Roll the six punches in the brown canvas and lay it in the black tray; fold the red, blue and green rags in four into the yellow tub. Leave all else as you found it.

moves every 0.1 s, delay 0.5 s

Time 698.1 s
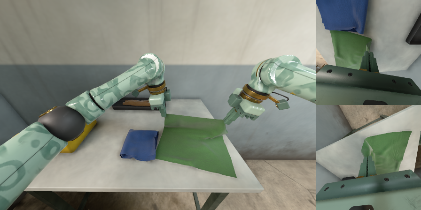C532 R569573330483597517481514403001e623539267 L507573342523597510520485597002e439546300 E500532

R496513479 L496513481500501500500
R495515480 L496515482
R495516481 L495515483
R496516481 L496516483
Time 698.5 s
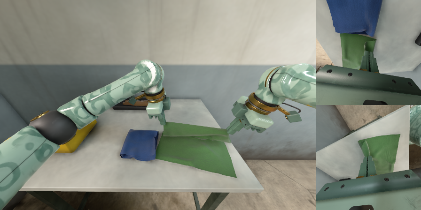C532 R568576320483597518478514403001e627540261 L506577333523597509522486597002e433549299 E500532

R496517481 L496517483
R496518483 L496517484
R496519485 L496518486e494516496
R497517487 L497516488e496516496
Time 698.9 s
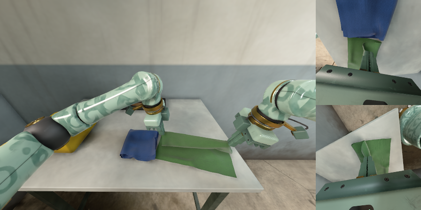C532 R566583311483597518478514404001e630542256 L504583325523597509522485596002e427554298 E500532

R498515489 L498514490
R498511491 L498510492
R499507494 L499507494
R499504497 L499503497
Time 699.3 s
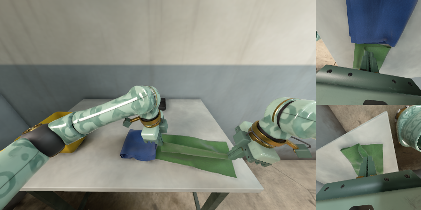C532 R564590304483597518478514404001e632545252 L503590318524597509522485596002e423559297 E500532

R500501499
hold
hold
hold
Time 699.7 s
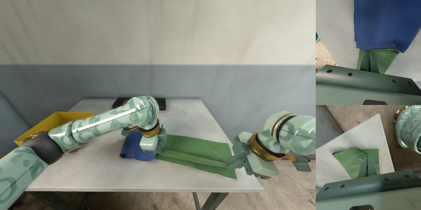C532 R563596299483597518478514404001e633547250 L502596315524597509522486596002e421564295 E500532

R499499496
R498499492500500501500 L500500499
R497499491
R497499492 L500499498499500500500
R498499495 L500499499
R500499498500501500500
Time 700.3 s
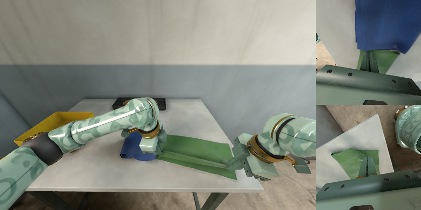C532 R563597299483597518478514404001e633547250 L502596314523597509522486596002e421565295 E500532

R500500499
hold
hold
hold
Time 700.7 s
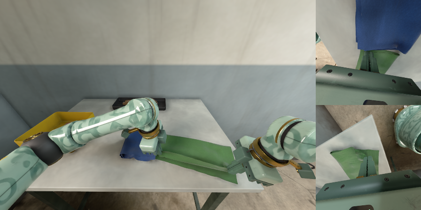C532 R562597296482597518478514403001e633547248 L502596314523597508522486597002e421565295 E500532

R500501497500499500513 L499500498501500500512
R500502495 L499501496
hold
L499500498
hold
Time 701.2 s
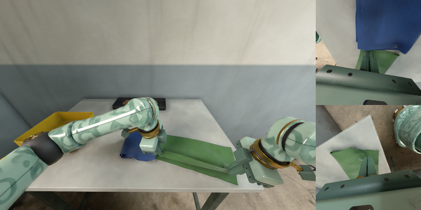C532 R562597296483597518477514404001e634547248 L502596314523597508522487597002e421565295 E500532

hold
hold
R499499497499500500500 L499499498
R498499494499500500503 L499499495500501501503
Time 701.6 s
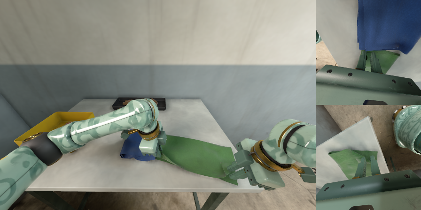C532 R562598294482597518478514403014e634547248 L502597313523597509522486596014e421565295 E500532

R497499491499500500500 L498499491499501501500
R497498488498500500500 L497498488
R498495488497501499500 L497494489499499502500
R498490490497501498500 L498490489498499503500
R498488494497500498500 L499488492498500504500
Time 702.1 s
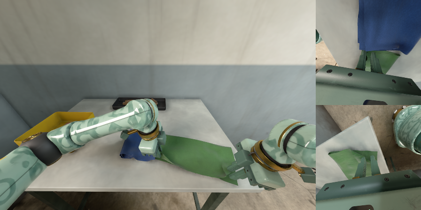C532 R562598294482597517478513403014e634547247 L501597313523597509522486596014e420565295 E500532

R499488496497500498500 L499488495499500504500
R499490497497500498500 L499490497499500504500
R499493498 L499493497
R500497499499500499500
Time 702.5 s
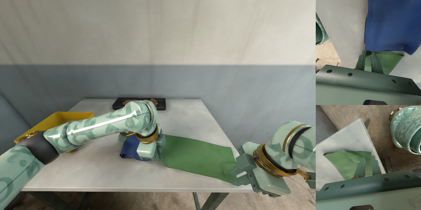C532 R561597290483597515477511403017e634546247 L500596308522597507523488597017e419563295 E500532

hold
hold
R501498501500499500500 L499497500500498500500
R502496502500497500505 L497495501499496501503
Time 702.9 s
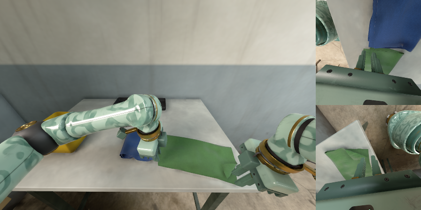C532 R560592288486598511477507403017e633544250 L500591306516599506523491597017e421556297 E500532

R504494504500494499500 L494492502499494501500
R506492506500491498503 L492490502499491501500
R507490508499489498500 L490487502498489501500
R508489508499488498504 L489485503497488502500
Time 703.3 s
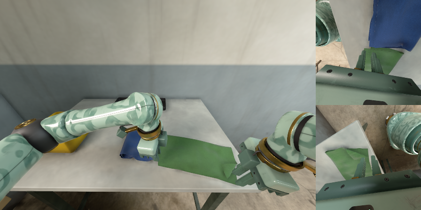C532 R560591288487599510477507403017e632544251 L500591306515599505523491597017e421555297 E500532

R509488509499488498500 L489484503497488502500
R509488509499488498503 L488484503498487502503
R509488509499488498500 L488485503498487502500e493483497
R509488509500488497504 L488485503497487502500e495485497
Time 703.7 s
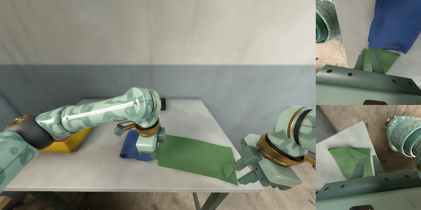C532 R562589290487599509486507401025e632543251 L497588306514599505514493599020e420551297 E500532

R509488509500488497500 L489485504497487502500
R508489508499488498503 L489485503498488502500
R508490508499489498500 L490486503498489502500
R507491507500490498500 L491488502498490501500
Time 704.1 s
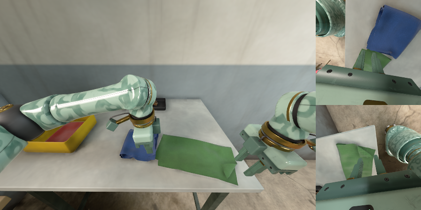C532 R565584293488599505504505400032e632542252 L492581308510599504496497600021e417542296 E500532

R505493505500493499500 L493491502499493501500
R503495503500496499500 L496494501499496501500
R502498501500498499500 L498497500
L499499499500499500500
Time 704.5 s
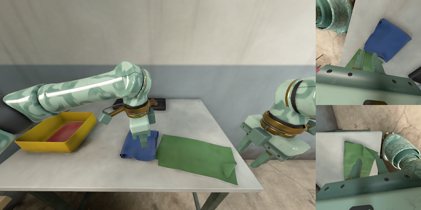C532 R569579298491600502522504403039e631541254 L488575310507600502477500597023e414535295 E500532

hold
hold
R498501501500499500497
R496503502500498500492
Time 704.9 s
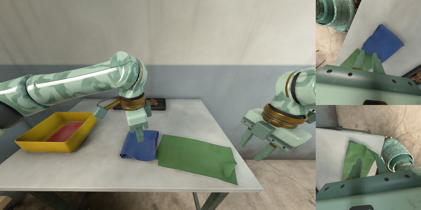C532 R572576300493600500533503406039e630540256 L485571311505600500467502594023e413531294 E500532

R492507503500496499500
R489510505500494498491
R487512507500492498500
R485514507501491498491
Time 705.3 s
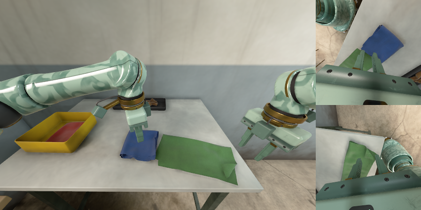C532 R572576300493600500534503406039e630540256 L484571311505600500466502594023e412531294 E500532

R484514507501491498500
R484514507501491498494e490504516
R484514508500490498500
R485514508500491498495
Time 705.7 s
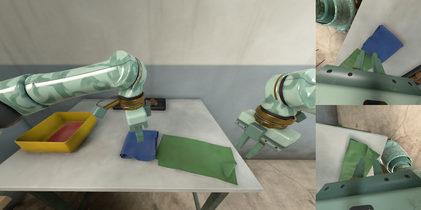C532 R569579302495600500539502408022e628541260 L484571311505600500466502594023e412531294 E500532

R488517506501493499500
R492519503501495500500
R496519500501497500500
R499518498
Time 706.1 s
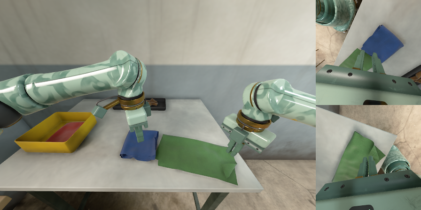C532 R562586305498600500551501414005e624543267 L484571311505600500466502594023e412530294 E500532

R500514498
R501508499500500500500
R501503499
R500501499
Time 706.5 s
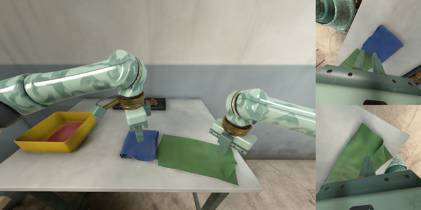C532 R557593308500600499561500420000e620547272 L484571310505600500466502594023e413530293 E500532

hold
hold
R502499498
R504499495
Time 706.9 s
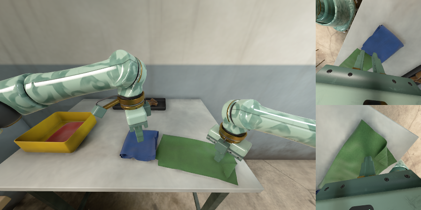C532 R557599307500600500561500421000e620550272 L484571310505600500466502594023e412530293 E500532

R506499492
R508499489
R510500486
R511500484
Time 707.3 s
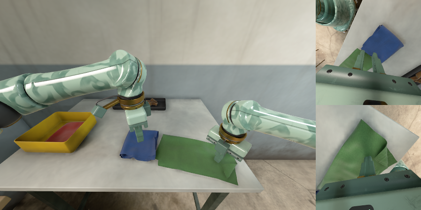C532 R557600307500600500561500421000e620551272 L484571310505600500466502594023e412530293 E500532

R512499484
R512499484
R512500484
R512500484
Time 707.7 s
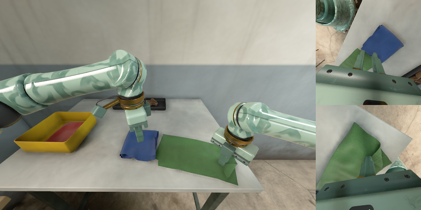C532 R560599304500600500561500421000e622550268 L484571310505600500466502594023e412530293 E500532

R512500484
R512499484
R512498485
R511496486500500500510
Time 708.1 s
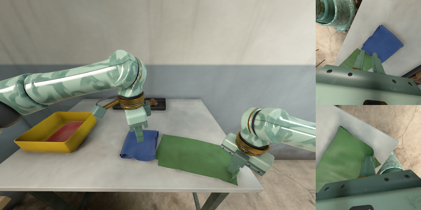C532 R565599297500600500561500421000e627550261 L484571310505600500466502594023e412530293 E500532

R509491489500500500508
R506486493500500500506
R505484497500498499500
R505485501499497499506
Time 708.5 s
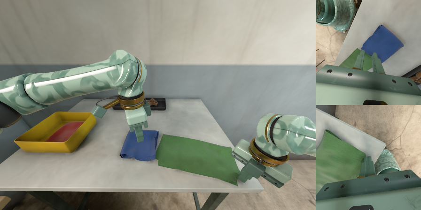C532 R570599290500600500561500421000e631549253 L484571310505600500466502594023e412530293 E500532

R505487504499495500500
R504489506500494500505
R504489507500493500500
R504489507500493500505
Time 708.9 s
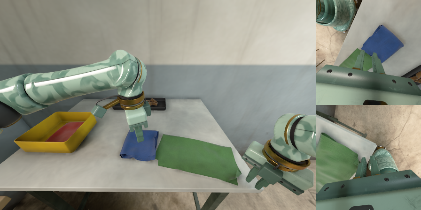C532 R574595286500600501562501421013e634547246 L484571310505600500466502594023e412530293 E500532

R504490507500493500500
R504490507500493500506
R504489508500493500500
R504489507500493500504
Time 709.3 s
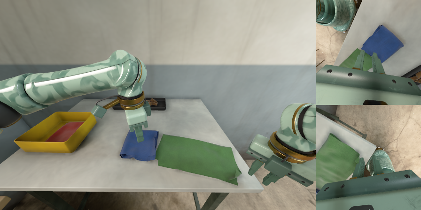C532 R576590288500600500568500426024e634545246 L484571310505600500466502594023e412530293 E500532

R504490506500494499500
R503492505500495499500
R502494504500496500500
R501496502500497500500
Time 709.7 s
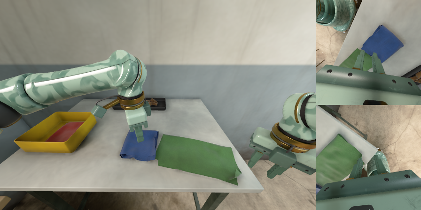C532 R578585292500600500575500434035e634545248 L484571310505600500466502594023e412530293 E500532

R501498501
hold
hold
hold
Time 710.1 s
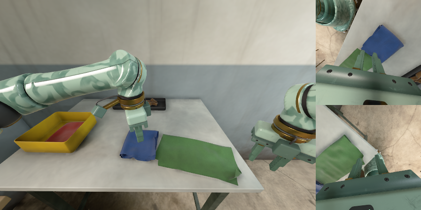C532 R579582294500600500581500441039e633543249 L484571310505600500466502594023e412530293 E500532

hold
R497500501501501500500
R495502502501503500491
R491504504500505500500
R487506505500506500490
R484507507500507500500
R482509508500509501491
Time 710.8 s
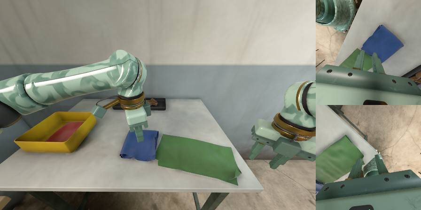C532 R579581295500600500582500442039e633543250 L484571310505600500466502594023e412530293 E500532

R482509508500509501500
R481509508501509500495
R482509508501509500500
R484510507501508501495
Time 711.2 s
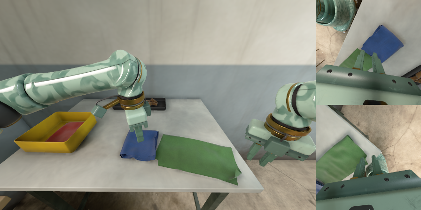C532 R576583297500600500578500437021e631544253 L484571310505600500466502594023e412530293 E500532

R489514504500506501500
R493518501500504500500
R497519500
R500518499
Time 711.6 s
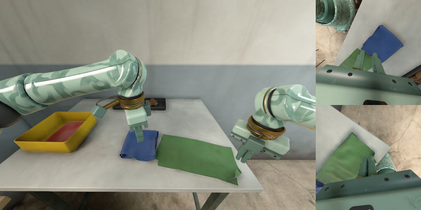C532 R568587301500600500569500427003e627545261 L484571310505600500466502594023e412530293 E500532

R501514498
R500509498
hold
hold
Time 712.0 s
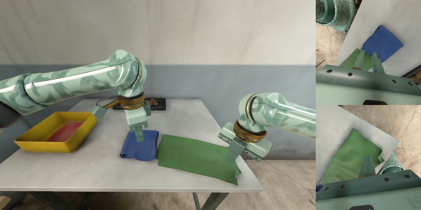C532 R563593303500600500561500421000e624548266 L484571310505600500466502594023e412530293 E500532

hold
R501500498
R502500497
R503500494
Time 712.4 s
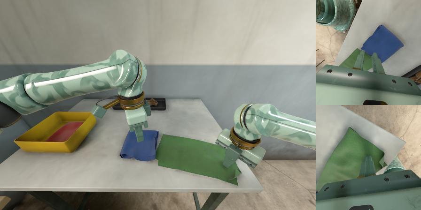C532 R563600302500600500561500421000e625551265 L484571310505600500466502594023e412530293 E500532

R504500492
R506500491
R506499490
R506499489
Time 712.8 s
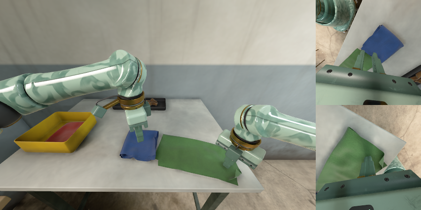C532 R563600302500600500561500421000e625551265 L484571310505600500466502594023e412530293 E500532

R507500488
R507500488
R506500489
R506500489
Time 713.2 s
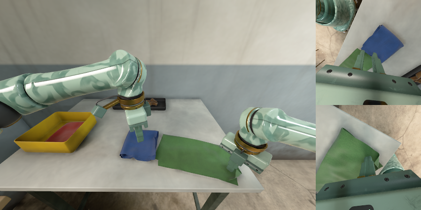C532 R565600299500600501561500421000e627551262 L484571310505600500466502594023e412530293 E500532

R506501489
R506501490
R505501491
R503500493
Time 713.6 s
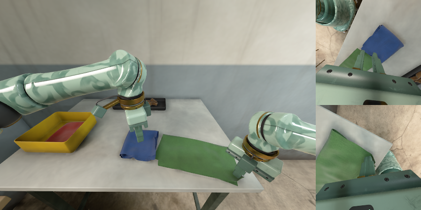C532 R568600294500600501561501421000e629551257 L484571310505600500466502594023e412530293 E500532

R502500496
hold
R501500499
hold
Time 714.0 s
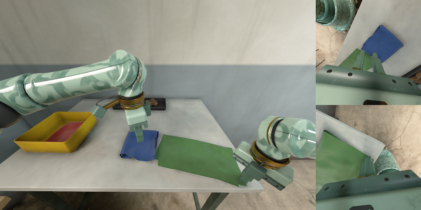C532 R570601290500600501561501421000e632550252 L484571310505600500466502594023e412530293 E500532

hold
hold
R501498497
R503495495500499500510
R506490494499499500507
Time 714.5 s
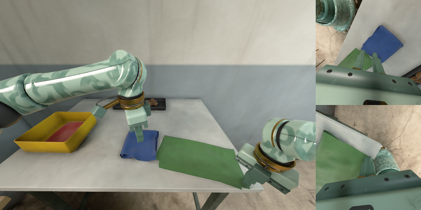C532 R571601288500600501561500421000e633550250 L484571310505600500466502594023e412530293 E500532

R508486496499498500514
R510482502500495500500
R511479508500492500519
R510480510500491500500
R508484510500491500507
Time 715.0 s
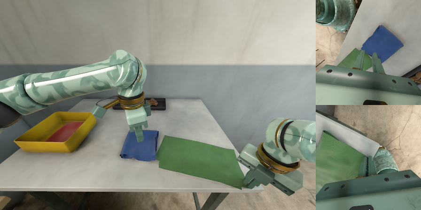C532 R572599287500600500562500421010e633549249 L484571310505600500466502594023e412530293 E500532

R505488510500490499500
R503492510500490499507
R501493510500490500500
R501493509500490500505
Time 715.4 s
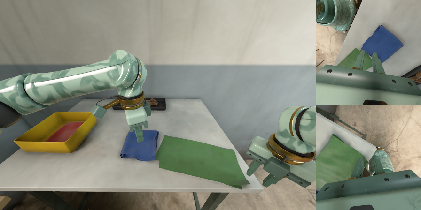C532 R577591289499600500568500427029e634547246 L484571310505600500466502594023e412530293 E500532

R502493508500492500500
R501494507500493500500
R501496506500494500500
R500498503500496500500
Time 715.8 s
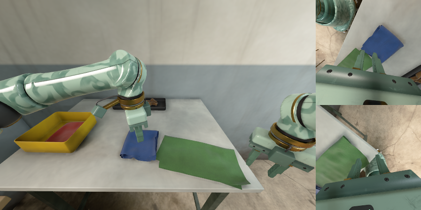C532 R579587293500600500578500438043e634546248 L484571310505600500466502594023e412530293 E500532

R500499501
R500499500501500500503
hold
hold
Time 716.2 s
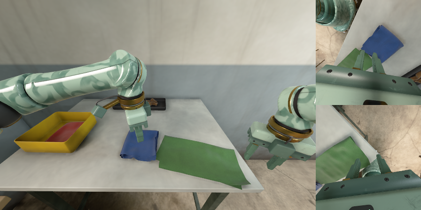C532 R579584297500600499586500448048e633545250 L484571310505600500466502594023e412530293 E500532

hold
hold
L501500499500498500500
L502501499500496500503
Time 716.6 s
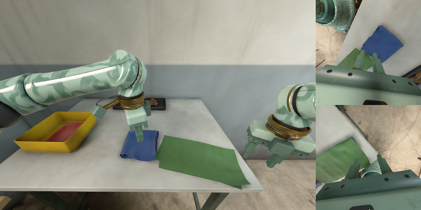C532 R579584298500600500587500450051e632545251 L484571310505600500466502594023e412530293 E500532

L503502498500494501500
L503502498500492501500
L504503497500489500500
L505504497500487500500
L505504497500487501500
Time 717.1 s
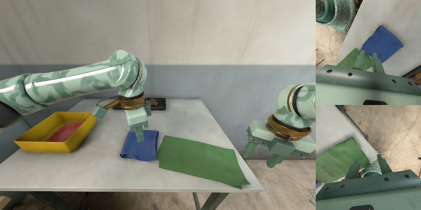C532 R579584298500600500587500450051e632545251 L485571310505600500464502593023e413530293 E500532

L505503497500487501503
L506503496500487500500
L506504496499486500500
L505504497499486500500
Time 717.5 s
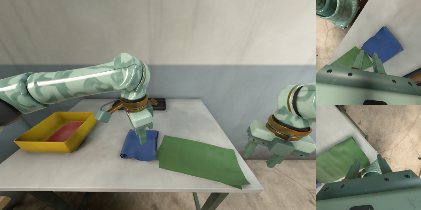C532 R579584298500600500587500450051e632545251 L486573309504600500451502587026e414529294 E500532

L505504497500487501500
L505504497500487501500
L506504497500487500503e505499501
L505503497500487500500e505499501
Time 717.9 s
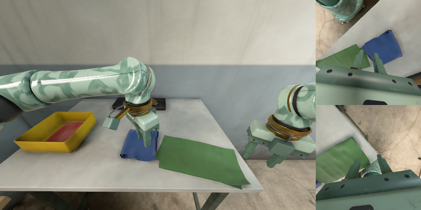C532 R579584298500600500587500450051e632545251 L489574308503600501435502576029e416527294 E500532

L505503496500487500500
L506504496500487501500
L506504497500487501500
L505504497500487500500
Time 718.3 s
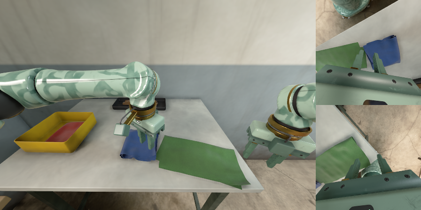C532 R579584298500600500587500450051e632545251 L491577307502600501421501561029e418524294 E500532

L504504497500487500500
L505504496499487500500
L506504496499487501503
L506505497500487500500
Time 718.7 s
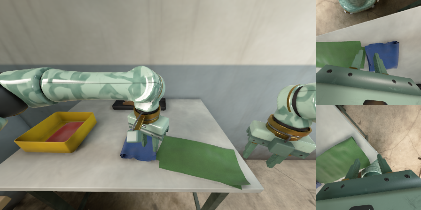C532 R579584298500600500587500450051e632545251 L494578306501600501410500544032e421523294 E500532

L505506497500487499500
L504508497500487499500
L504509498501487499500
L504509498501487498500
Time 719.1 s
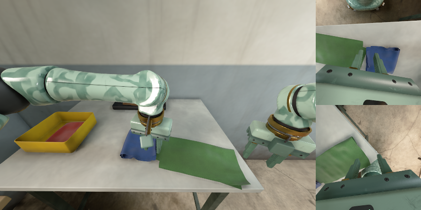C532 R579584298500600500587500450051e632545251 L496580305500600500403500526032e424521294 E500532

L504509497500487498500
L505510497500487498500
L505510498501487498500
L504509498501487498500e501506502
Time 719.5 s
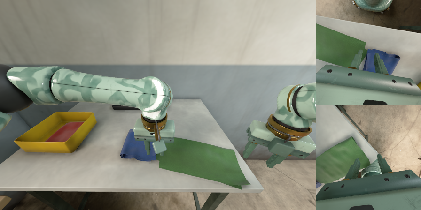C532 R579584298500600500587500450051e632545251 L498584304501600500400501506035e426520294 E500532

L504509498500487498500e500506502
L504509498500488498500
L503507498500490499500
L502505498500493499500
